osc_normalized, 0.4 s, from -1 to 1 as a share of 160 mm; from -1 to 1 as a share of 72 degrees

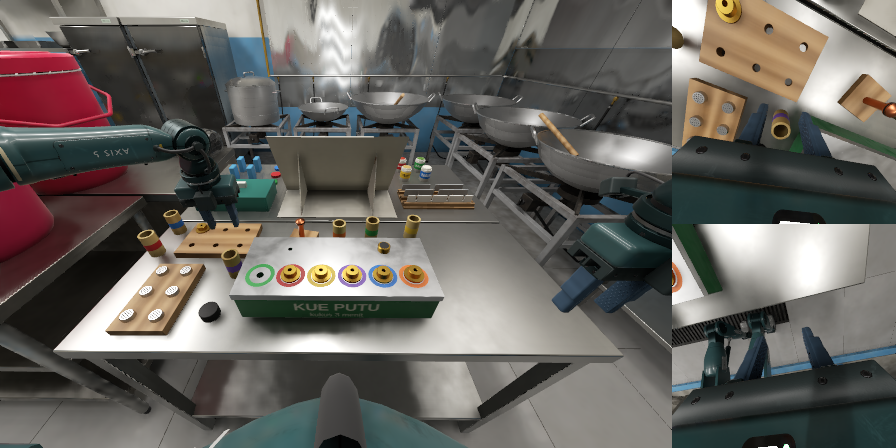R 296 -341 195, -1 0 -100, 0 -100 0, 50. L 549 283 130, 12 3 -99, 18 -98 0, 44. Base. Head 1 38. Camera 116 1 468, 79 1 -62, 1 -100 0

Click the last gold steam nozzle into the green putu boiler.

[0.000, 0.000, 0.000, 0.000, 0.000, 0.000, 0.09, 0.328, 0.457, -0.097, 0.002, -0.035, 0.060, 0.20, 0.000, 0.000, 0.000, 0.000, 0.000]
